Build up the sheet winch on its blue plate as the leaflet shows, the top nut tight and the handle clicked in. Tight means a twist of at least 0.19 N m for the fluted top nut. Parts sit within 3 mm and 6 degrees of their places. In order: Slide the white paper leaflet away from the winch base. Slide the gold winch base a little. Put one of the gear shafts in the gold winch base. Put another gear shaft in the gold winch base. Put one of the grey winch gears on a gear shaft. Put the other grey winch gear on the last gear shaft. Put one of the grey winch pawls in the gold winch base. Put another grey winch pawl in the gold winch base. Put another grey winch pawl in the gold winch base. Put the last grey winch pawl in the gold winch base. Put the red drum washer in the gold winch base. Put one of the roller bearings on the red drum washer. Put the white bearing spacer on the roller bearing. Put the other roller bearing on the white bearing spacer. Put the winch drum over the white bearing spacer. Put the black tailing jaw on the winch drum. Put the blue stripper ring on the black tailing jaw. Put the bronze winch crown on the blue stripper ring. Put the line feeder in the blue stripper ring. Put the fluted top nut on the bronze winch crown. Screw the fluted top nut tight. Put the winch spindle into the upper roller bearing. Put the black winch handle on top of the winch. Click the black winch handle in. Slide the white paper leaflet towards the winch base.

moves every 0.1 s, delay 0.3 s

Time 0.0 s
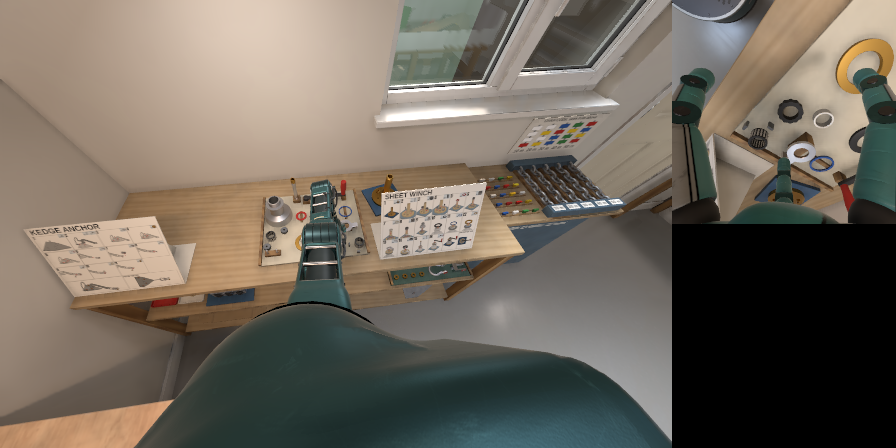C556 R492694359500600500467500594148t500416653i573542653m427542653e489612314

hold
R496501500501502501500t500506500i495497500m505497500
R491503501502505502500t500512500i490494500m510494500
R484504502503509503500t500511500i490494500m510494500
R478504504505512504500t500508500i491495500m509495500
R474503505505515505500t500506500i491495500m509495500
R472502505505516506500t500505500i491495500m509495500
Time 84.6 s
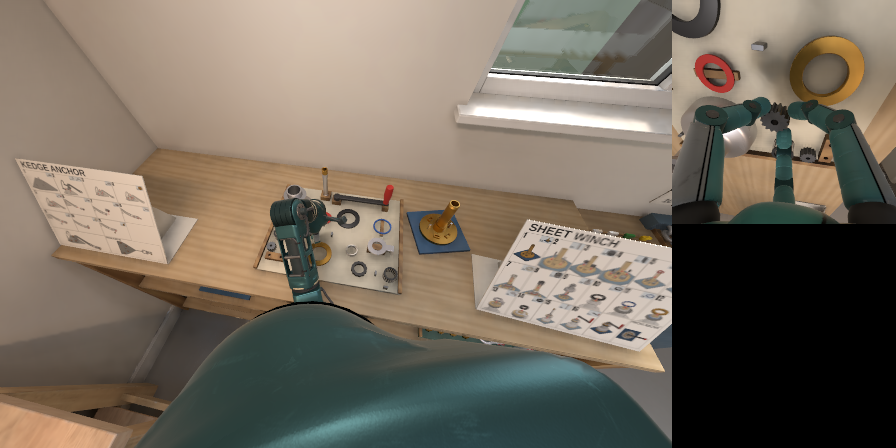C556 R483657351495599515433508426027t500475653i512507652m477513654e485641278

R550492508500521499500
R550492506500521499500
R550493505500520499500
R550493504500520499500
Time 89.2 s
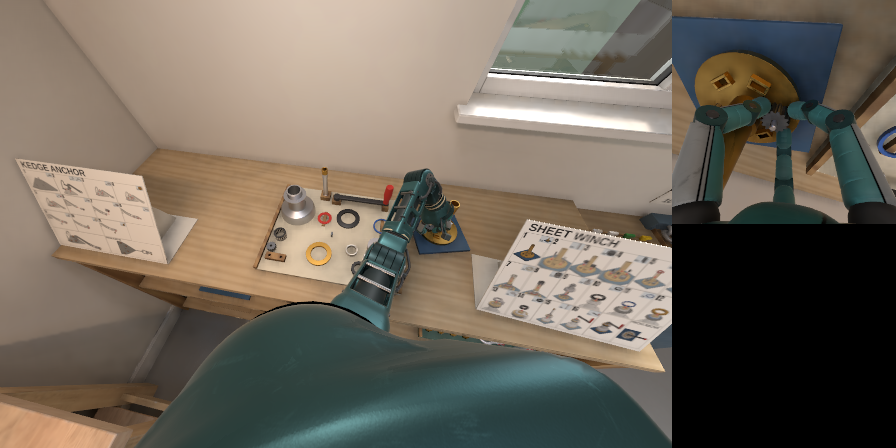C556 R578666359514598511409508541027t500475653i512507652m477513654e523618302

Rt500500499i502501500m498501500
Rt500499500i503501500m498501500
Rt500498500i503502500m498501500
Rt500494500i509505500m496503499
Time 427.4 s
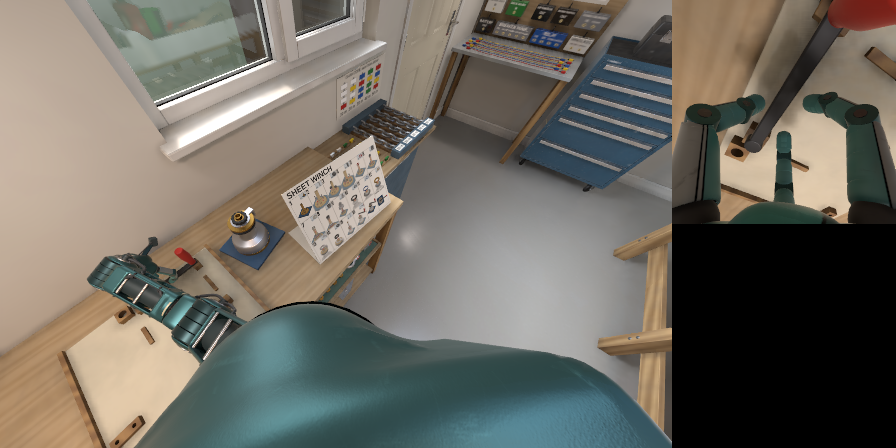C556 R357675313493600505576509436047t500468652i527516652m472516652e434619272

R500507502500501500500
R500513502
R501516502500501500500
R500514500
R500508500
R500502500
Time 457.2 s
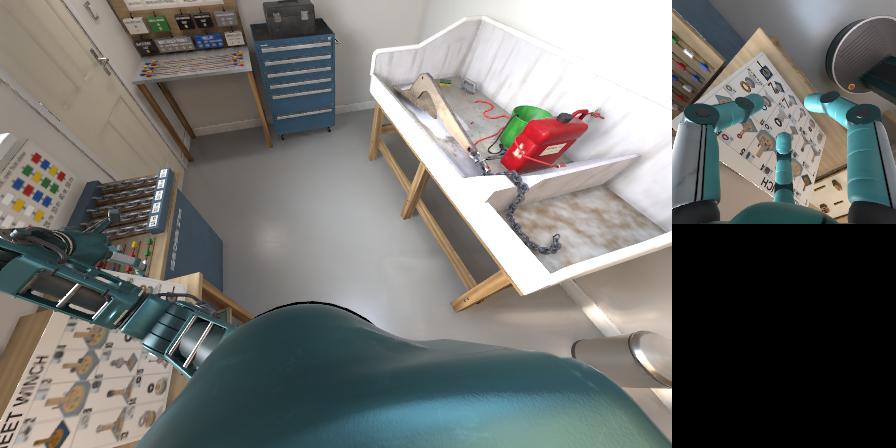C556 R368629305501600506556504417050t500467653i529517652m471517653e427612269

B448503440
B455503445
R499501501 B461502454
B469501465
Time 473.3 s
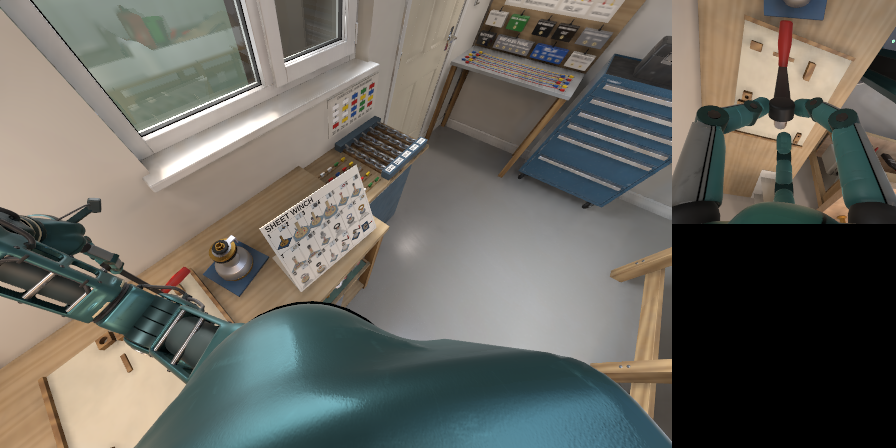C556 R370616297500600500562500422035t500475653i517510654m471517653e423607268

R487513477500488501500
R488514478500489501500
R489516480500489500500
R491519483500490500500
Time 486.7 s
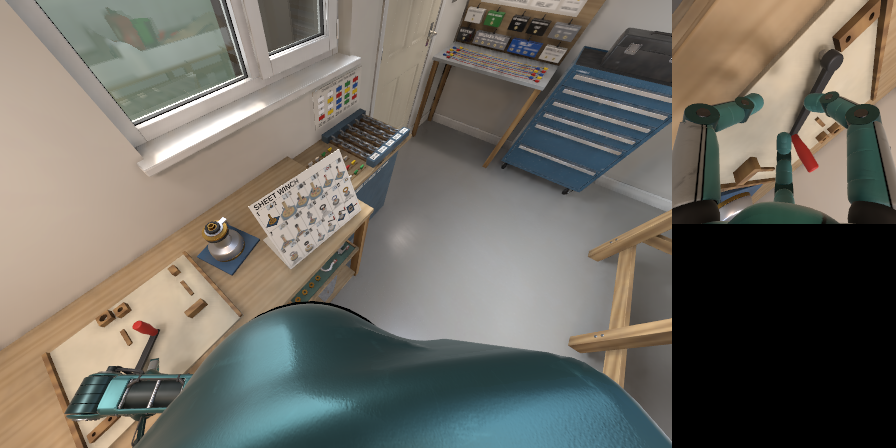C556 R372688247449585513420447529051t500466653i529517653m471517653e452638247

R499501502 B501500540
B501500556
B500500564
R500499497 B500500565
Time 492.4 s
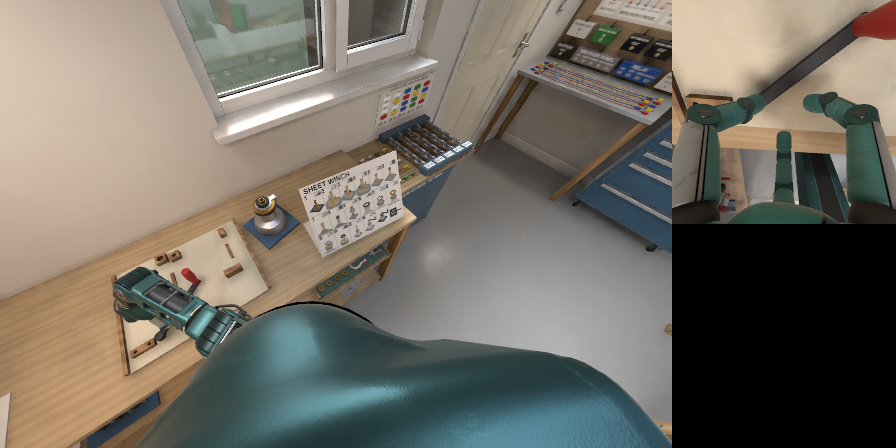C556 R364686294499600499600501510047t500468653i528516653m473516653e441627269

R499510507497514500500
R499511505498510500500
R500513503499506500500
R500509501500503500500
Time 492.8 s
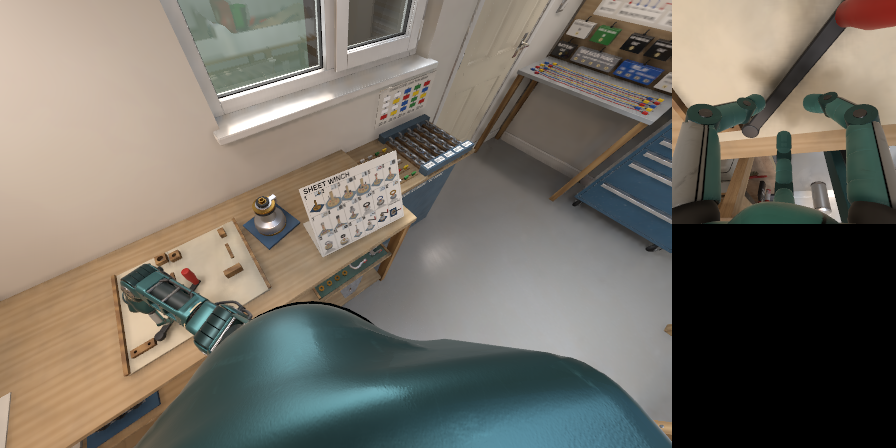C556 R363689298498600492599500484047t500468653i528516653m473516653e440625271

R500503501500501500500
R500500500
hold
hold
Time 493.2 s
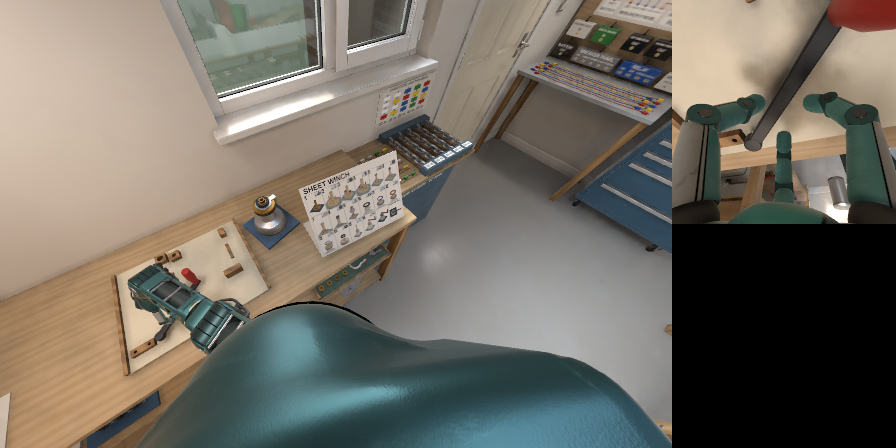C556 R363693299498600491597500476047t500468653i528516653m473516653e440624271

hold
R501507500
R501513500500501500500
R501516500
R500514499
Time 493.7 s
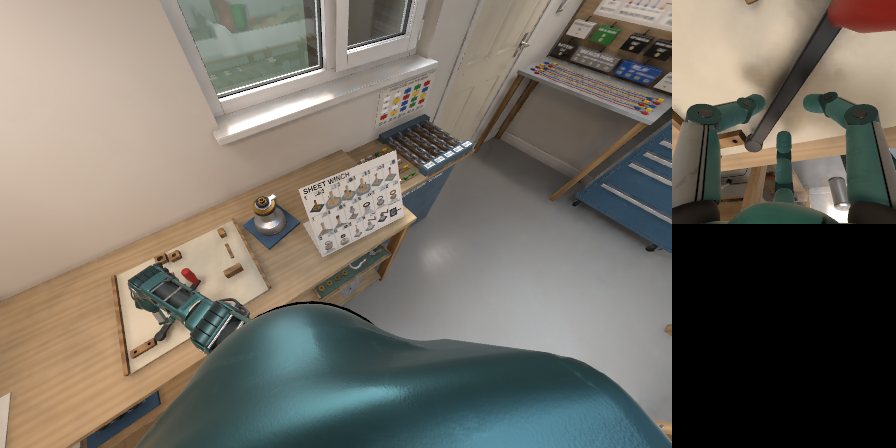C556 R363694299498600491597500476047t500468653i528516653m473516653e440624271

R500509499
hold
hold
hold
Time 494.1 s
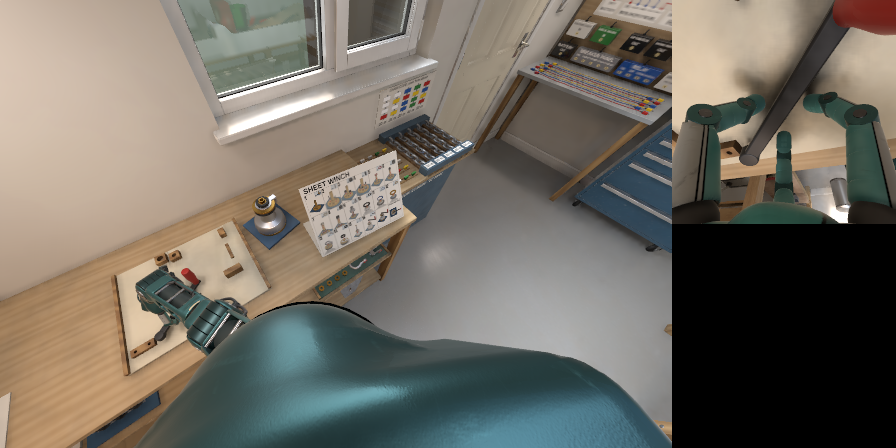C556 R363700299498600491597500475047t500468653i528516653m473516653e438623272

Rt500507500i495497500m505497500
Rt500512500i490494500m510494500
Rt500513500i489494500m511494500
Rt500506500i490494500m509495500
Rt500504497i496497497m505497497
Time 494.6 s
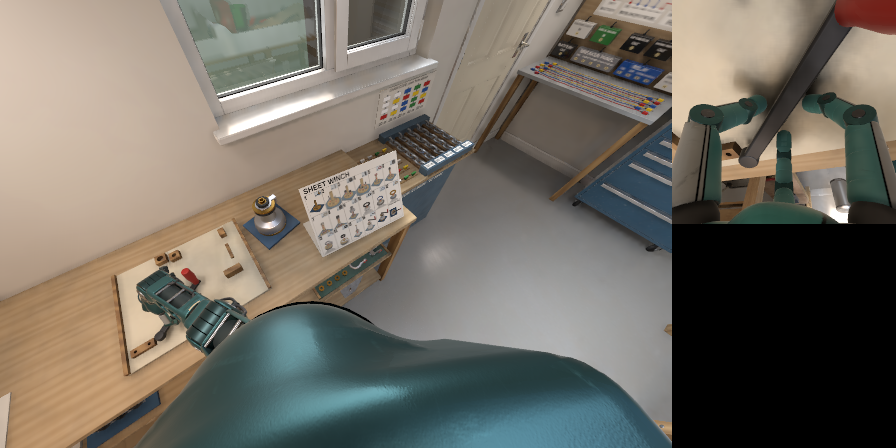C556 R363700299498600491597500475036t500475653i523514653m477513653e438623272

Rt500512493i488493492m513492491
Rt500519489i482489487m519489486
Rt500520490i484490490m517490489
Ri487492493m513492493
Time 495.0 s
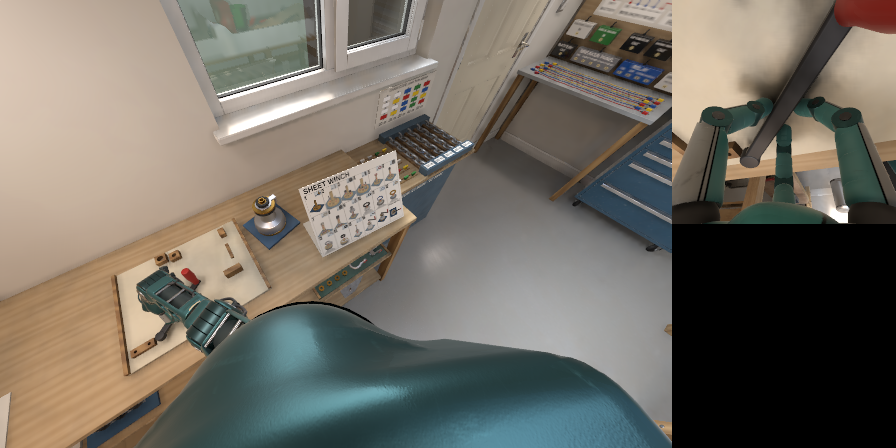C556 R363700299498600491597500475024t500478653i516510651m483510651e438623272

R500499500t500519491i486492492m514492493
Rm514492492
hold
hold
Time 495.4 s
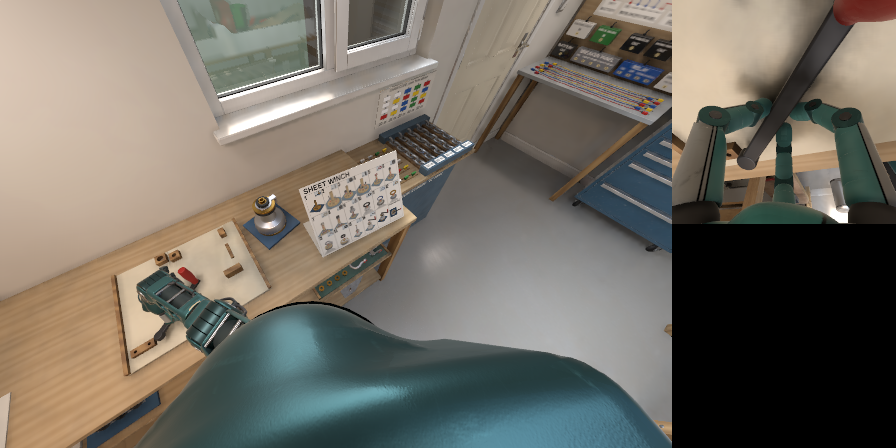C556 R363700299498600491597500475019t500477653i513508649m487508649e438623272

hold
R500498500
R500496500
R500495500
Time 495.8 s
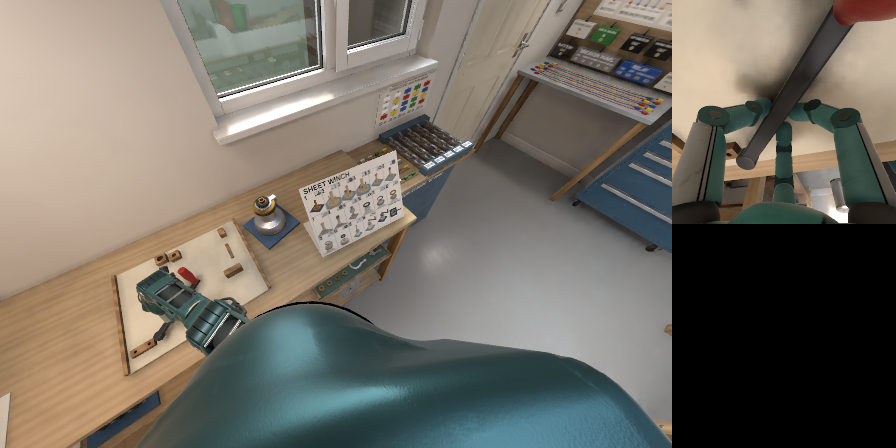C556 R363700299498600491597500475018t500476653i512507649m488507648e438623272

R500494500
R500493500
R500490500
R498485500
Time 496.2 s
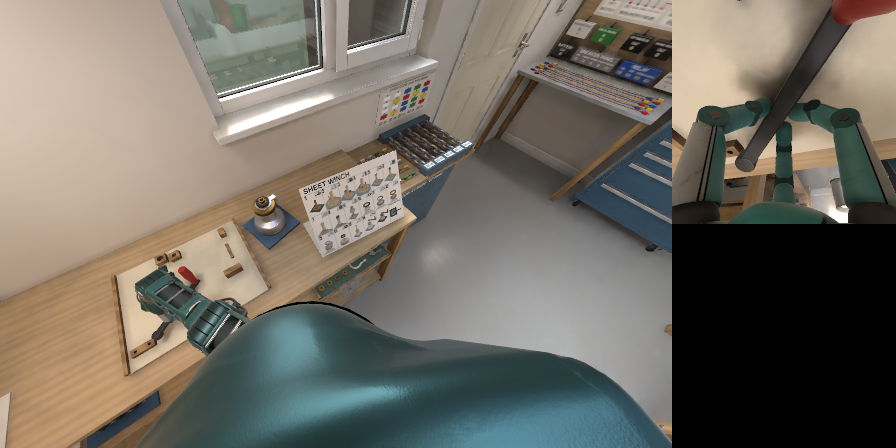C556 R363698299498600491597500475017t500476653i512507648m488507648e439623271

R495479500500498501500
R490472498501496502500
R486465497503494502500i489494493m511494494
R483458496504493503500
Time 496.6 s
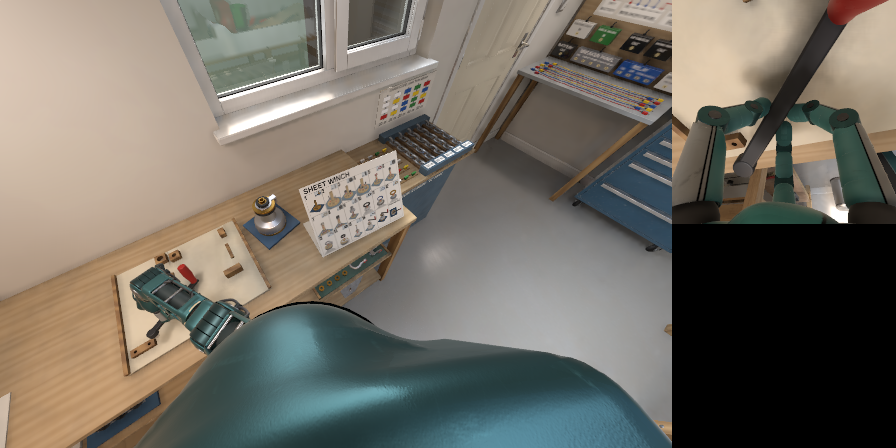C556 R362693299497600491597500476016t500476653i511506648m489506647e440624271

R482454495504492503500
R482452494504491504500
R482452494505490504500
R483455495505491504500
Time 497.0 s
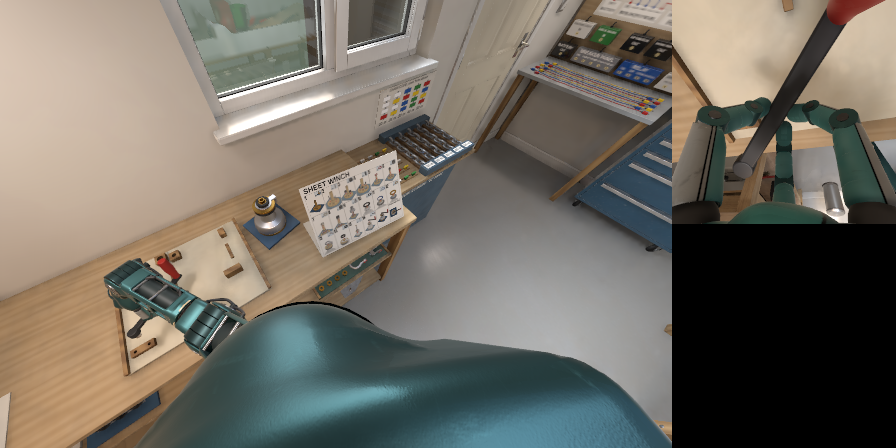C556 R356677298494600495599505486016t500476653i511506648m489506647e437622270

R485460495504492504500
R488469497504494503500
R491478498503495502500
R495489499
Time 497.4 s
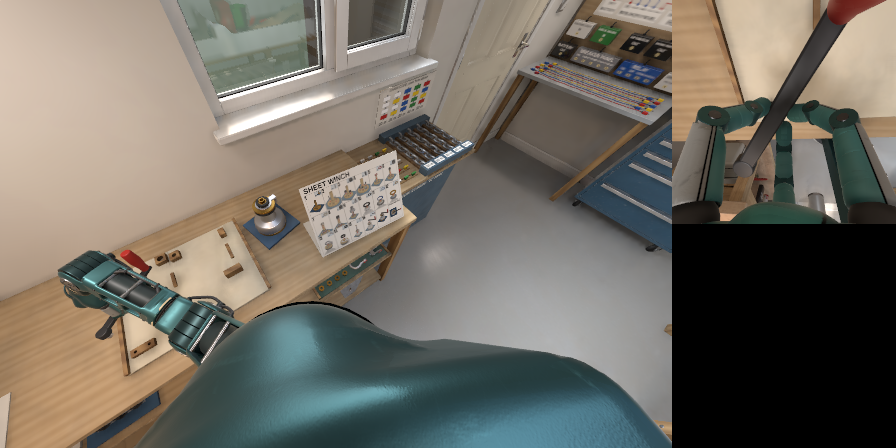C556 R349658295488599501599512499016t500476653i511506648m489506647e432618270

hold
R500499500
Rt500521490i490493493m510493494
Ri490493493m510493494
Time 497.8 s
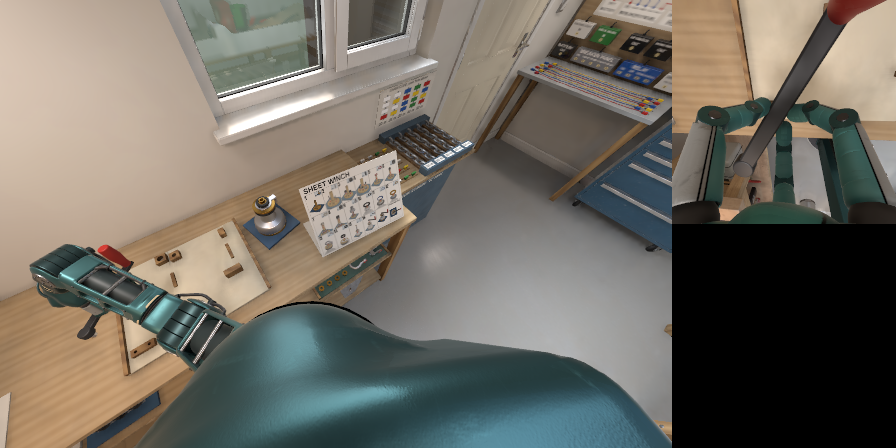C556 R346653295487599502599513504016t500476653i511506648m489506647e430615270

Ri490493493m510493494
Ri490493493m510493494 B500500496
Ri490493493m510493494 B500500483
Ri490493494m509493495 B500500464
R502499502i491493494m509493495 B500500447
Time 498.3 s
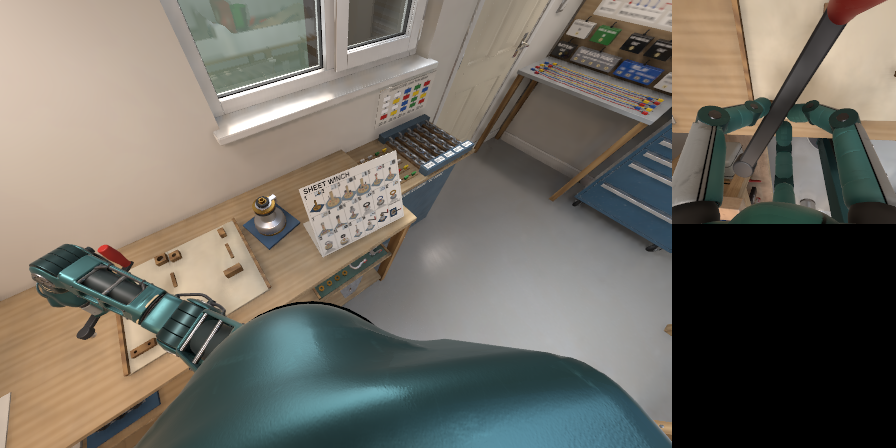C556 R346653295487599502599513504016t500476653i511506648m489506647e430615270

R502499503500501501500i491493494m509492495 B500500437
Ri490493493m510492494 B500500434
Ri490493493m510492494 B500500438
Ri491493493m509492494 B500500448
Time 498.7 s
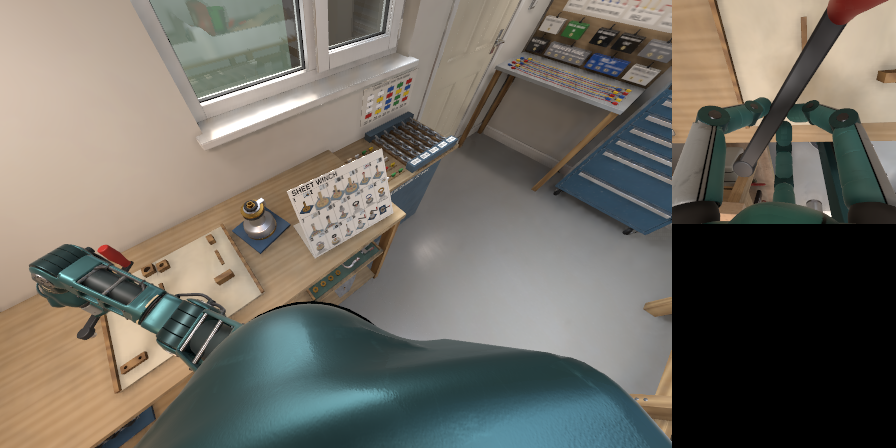C556 R346653295487599503599513504016t500476653i511506648m489506647e432615272

Ri491493493m509492494 B500500464
Ri491493494m509492494 B500500482
R499500498501499500500i491493494m509492494 B502500489
R499500497i491492494m509492494 B506500482
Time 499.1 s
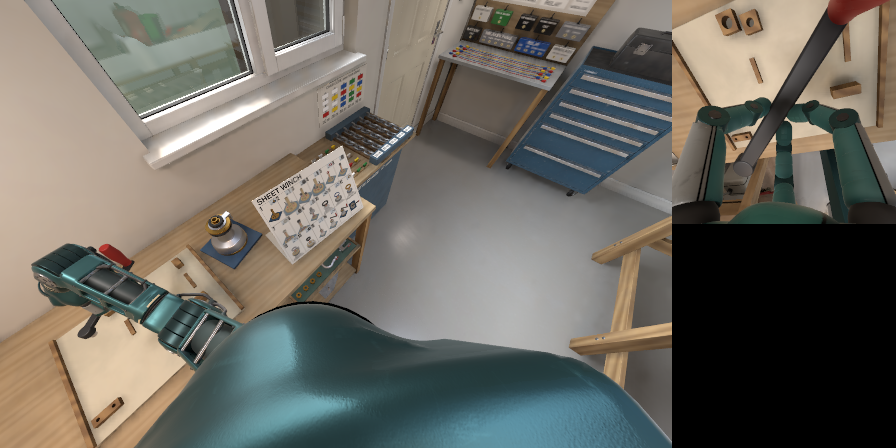C556 R346652295486599502599514503016t500476653i511506648m489506648e431615271

R500500500i491492494m509492494 B511500466
Ri491492494m509492494 B516499450
R502500505i491492494m509492494 B519499438
Ri491492494m509492494 B522499430
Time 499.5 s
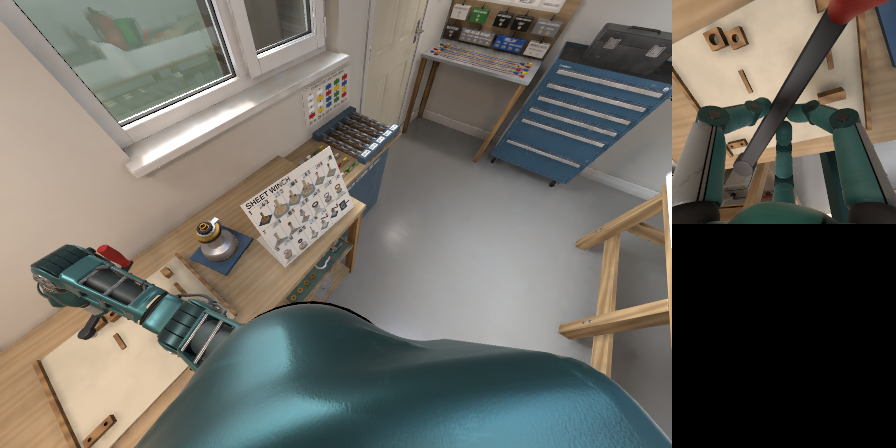C556 R346653295486599503599514504016t500476653i511506648m489506647e431616273

R501499502i491492494m509492495 B523498425
Ri491492494m509492495 B524498423
R501498500500501500500i491492494m509491495 B523498426
Ri491492494m509491494 B521499433
